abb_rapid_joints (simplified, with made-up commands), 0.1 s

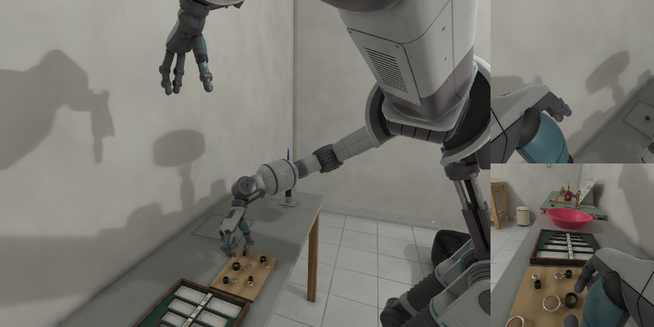R joints 76 10 -82 81 90 -54 -19, 537 277 52, -38 9 -92, 12 99 4, 24, tips 24 27 134, 25 89 135, 8 55 93. L joints 31 110 17 119 101 -72 34, 544 425 638, 0 0 -100, -100 0 0, 119, tips 21 14 152, 30 -130 154, 6 -130 154. Torso joints 497. Camera -7 860 622, 63 -73 -28, -77 -64 -5
T_ROB_R: MoveAbsJ [75.8,10.0,-81.9,81.0,89.7,-53.7,-18.5], v10, fine, tool0;
T_ROB_R: g_MoveTo 24.3;
T_ROB_R: Set_thumb [24.0,27.3,133.5];
T_ROB_R: Set_index [25.0,89.2,134.8];
T_ROB_R: Set_middle [8.1,54.7,92.7];
T_ROB_L: MoveAbsJ [31.1,110.4,16.7,118.6,101.2,-71.6,34.5], v10, fine, tool0;
T_ROB_L: g_MoveTo 119.0;
T_ROB_L: Set_thumb [21.4,13.5,151.9];
T_ROB_L: Set_index [29.9,-129.6,153.6];
T_ROB_L: Set_middle [5.8,-130.1,154.5];
Set_torso [496.9];

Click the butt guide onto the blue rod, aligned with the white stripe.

T_ROB_R: MoveAbsJ [75.0,7.6,-82.3,78.4,88.8,-53.0,-18.8], v150, fine, tool0;
T_ROB_R: g_MoveTo 22.2;
T_ROB_R: Set_thumb [24.0,28.0,133.6];
T_ROB_R: Set_index [24.9,88.2,135.3];
T_ROB_R: Set_middle [8.1,54.7,92.6];
